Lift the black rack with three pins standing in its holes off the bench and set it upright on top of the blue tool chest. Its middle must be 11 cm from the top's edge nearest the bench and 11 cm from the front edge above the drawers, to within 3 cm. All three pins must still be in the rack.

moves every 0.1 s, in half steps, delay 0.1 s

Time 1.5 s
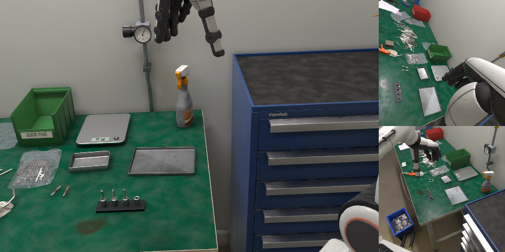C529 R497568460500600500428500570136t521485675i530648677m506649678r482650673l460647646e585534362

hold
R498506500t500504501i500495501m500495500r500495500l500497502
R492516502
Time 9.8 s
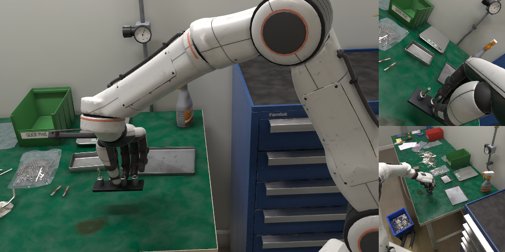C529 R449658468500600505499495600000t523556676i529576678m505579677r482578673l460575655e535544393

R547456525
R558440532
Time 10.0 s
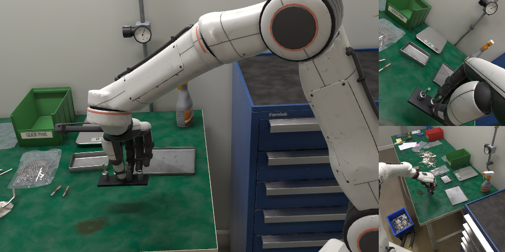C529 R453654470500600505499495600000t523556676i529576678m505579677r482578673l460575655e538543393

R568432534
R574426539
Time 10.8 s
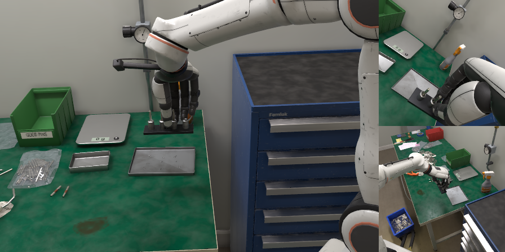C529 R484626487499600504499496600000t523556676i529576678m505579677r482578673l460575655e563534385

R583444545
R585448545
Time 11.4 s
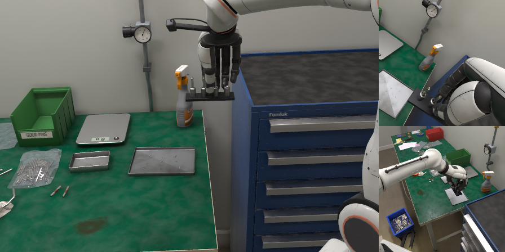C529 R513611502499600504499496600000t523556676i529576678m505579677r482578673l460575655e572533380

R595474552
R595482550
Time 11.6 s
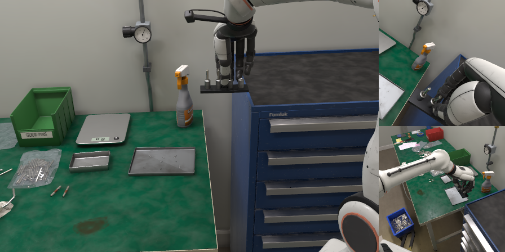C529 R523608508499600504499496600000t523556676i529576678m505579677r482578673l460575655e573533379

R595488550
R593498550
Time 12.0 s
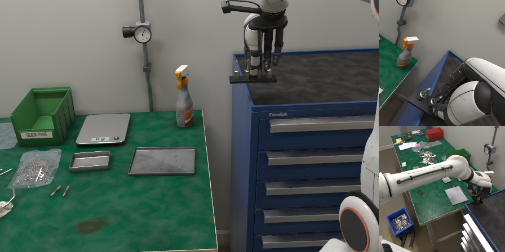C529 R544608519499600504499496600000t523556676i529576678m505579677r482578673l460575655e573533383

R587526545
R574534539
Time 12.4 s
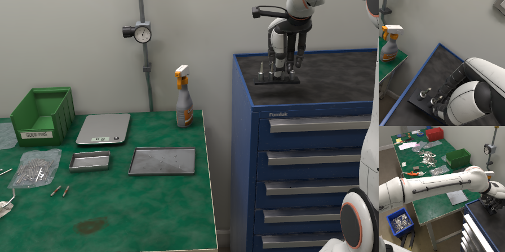C529 R562615529499600504500496600000t523556676i529576678m505579677r482578673l460575655e574534390

R518528507
R506520500
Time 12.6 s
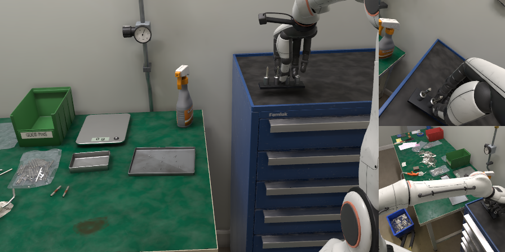C529 R565619531499600504500496600000t523556676i529576678m505579677r482578673l460575655e574535393

R502514498
R500504498
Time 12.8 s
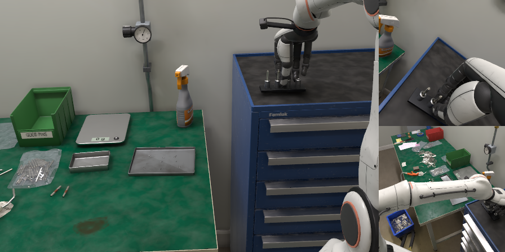C529 R566621531500600504500496600000t523556676i529576678m505579677r482578673l460575655e574535394

hold
hold
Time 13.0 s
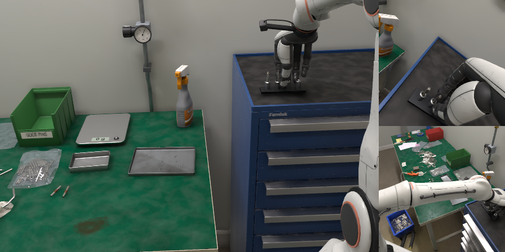C529 R566622531500600504500496600000t523556676i529576678m505579677r482578673l460575655e574535394

hold
R500496498
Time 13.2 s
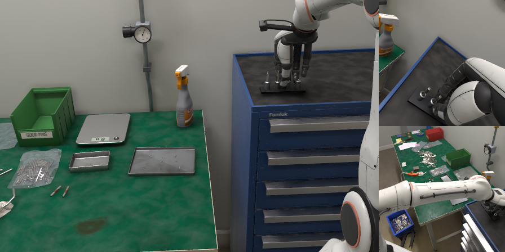C529 R566622531500600504500496600000t523556676i529576678m505579677r482578673l460575655e574535394

hold
R498496496
hold
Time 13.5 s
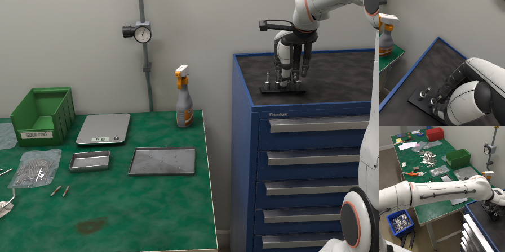C529 R566622531500600504500496600000t523556676i529576678m505579677r482578673l460575655e574535394

hold
hold
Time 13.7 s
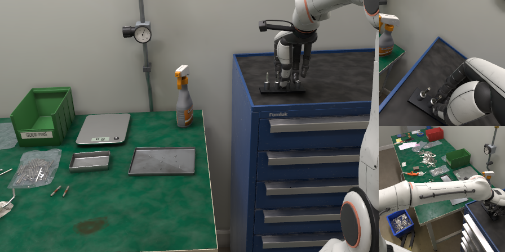C529 R565622531500600504500496600000t523556676i529576678m505579677r482578673l460575655e574535394

R500500498
R500502498
R500504498
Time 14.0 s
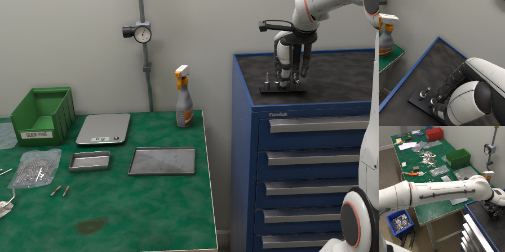C529 R565622531500600504500496600000t523556676i529576678m505579677r482578673l460575655e574535394

R500504498m501496499
R500502498t499511496i500494497m501499499r500501499l500504500
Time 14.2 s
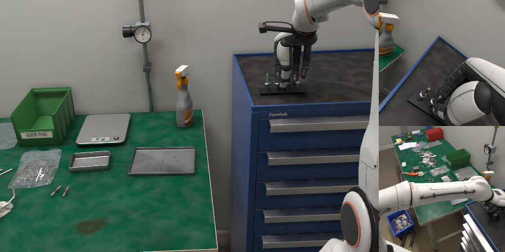C529 R565623531500600504500496600000t523556676i529576678m505579677r482578673l460575655e574535395

R500498498t499497499i500505499m500506500r500509500l500510500
Rt498488500i500512501m500508500r500507500l500514500
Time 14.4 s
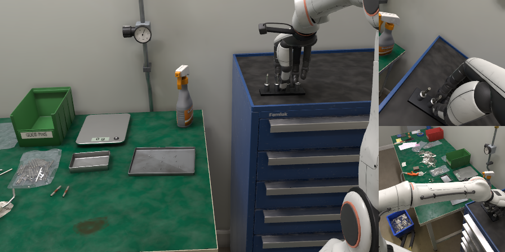C529 R565624531500600504500496600001t523556676i529576678m506579677r482578673l461575655e574535395

Rt498487501i500510500m500510501r500511500l500510500
Rt498488501i500510500l500510500
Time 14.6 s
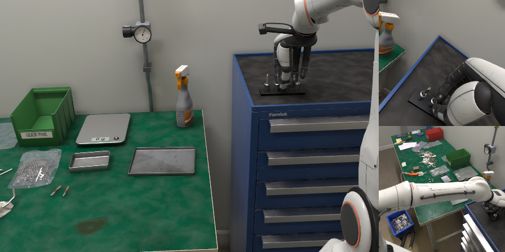C529 R565624531500600504500496600009t523552675i529581678m506584677r482584673l460584655e574535395

Rt500496501
Ri500502500
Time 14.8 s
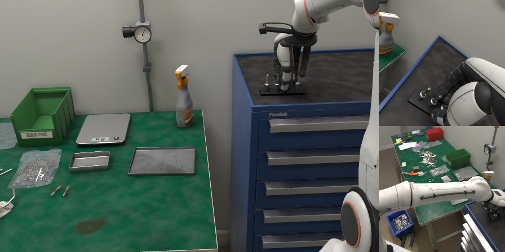C529 R565624531500600504500496600024t521543676i530588678m506590678r482590672l460590655e574535395

R500498498t500499500i500502500m500502500r500502500l501503500
R500490498i500502500r500502500l501503500
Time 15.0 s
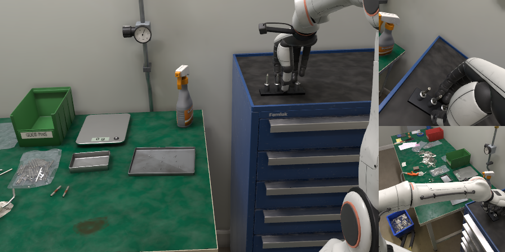C529 R565624531500600504500496600028t521542677i529591678m506590678r482591672l460594655e574535395

R500480498l500502500
R500462498t500496500i500504500m500504500r500504500l500504500
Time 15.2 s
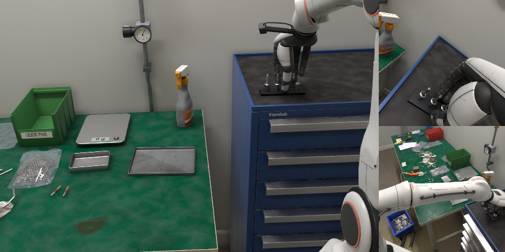C529 R565623531500600504500496600029t521541677i530592678m506592678r482593672l461595655e574535394

R500446498t500498500i500502500m500503500r500502500l500502500
R500428496t500495500i500505500m500506500r500505500l500505500
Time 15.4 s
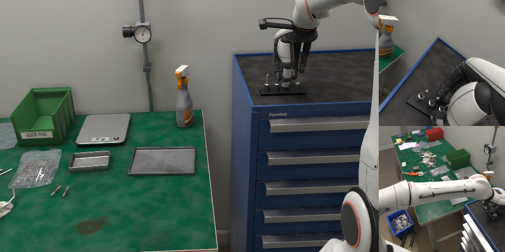C529 R565619531500600504500496600032t521540677i530593678m506593678r482594672l461597655e574535393

R500414494t500498500i500502500m500502500r500502500l500502500
R501408488t500494500i500506500m500505500r500506500l500506500
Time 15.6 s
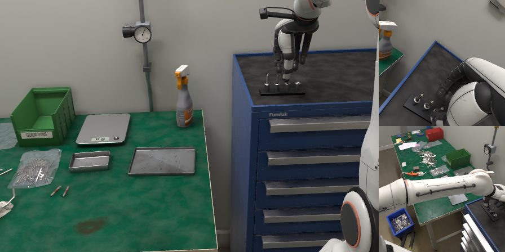C529 R566612530500600505500495600036t521538677i530595678m506596678r482596672l461599655e574534392

R501414480t500498500i500502500m500501500r500502500l500502500
R500432470t500493500i500506500m500506500r501506500l500506500
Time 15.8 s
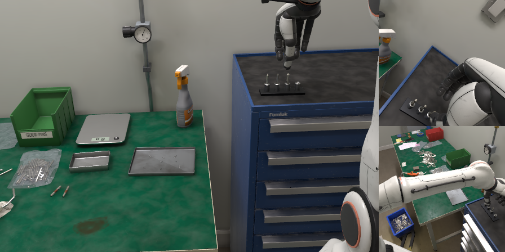C529 R566602529500600505500495600041t521535677i530598678m506598678r482599672l461601655e574534390

R500452466t500498500i500502500m500502500r501502500l500502500
R500468470t500493500i500507500m500507500r500507500l500506500
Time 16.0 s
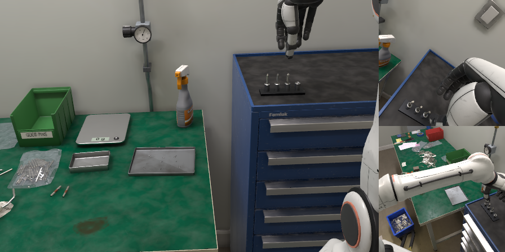C529 R566594526500600505500495600046t521533677i530600678m506600678r482601672l461604655e574533387

R499484480
R501496490l500504500
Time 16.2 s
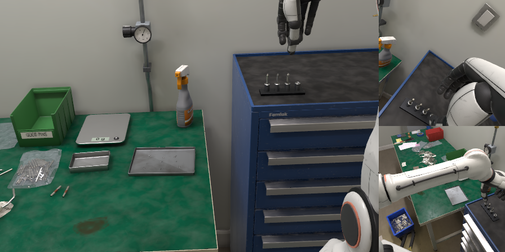C529 R566590523500600505500495600051t521530677i530603678m506603678r483604673l461607655e575533383

R500500496i500501500r500501500
hold
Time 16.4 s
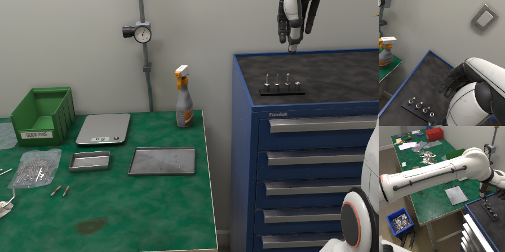C529 R566590522500600505500495600059t521527677i530607678m506607678r482608673l461610655e575533382

hold
hold
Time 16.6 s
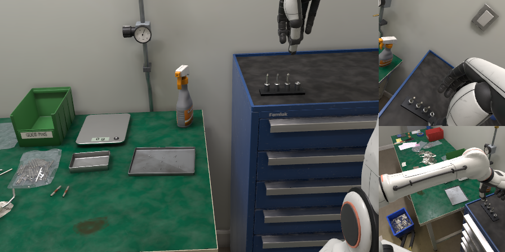C529 R566590522500600504500496600059t521526677i530607678m506607678r482608673l461610655e575533383

hold
hold
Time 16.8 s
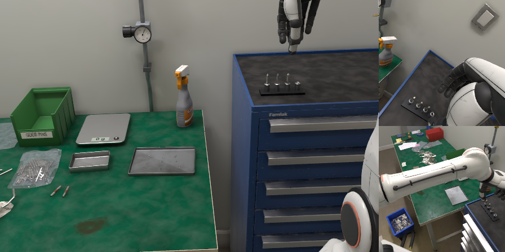C529 R566590522500600504500496600060t521526677i530607678m506607678r482608673l461610655e575533383

hold
hold
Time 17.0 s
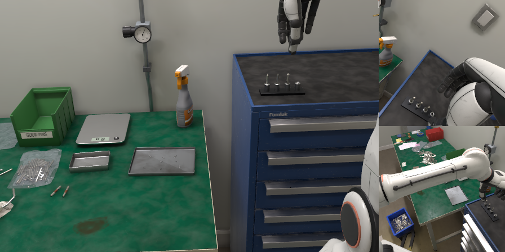C529 R566590522500600504500496600060t521526677i530607678m506607678r482608673l461610655e575533383

hold
hold
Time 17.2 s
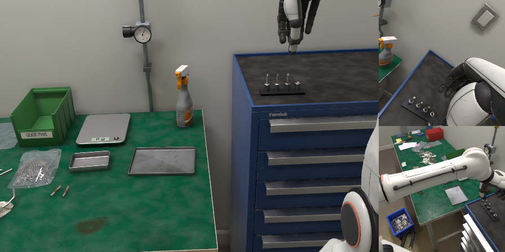C529 R566590522500600504500496600060t521526677i530607678m506607678r482608673l461610655e575533383

done
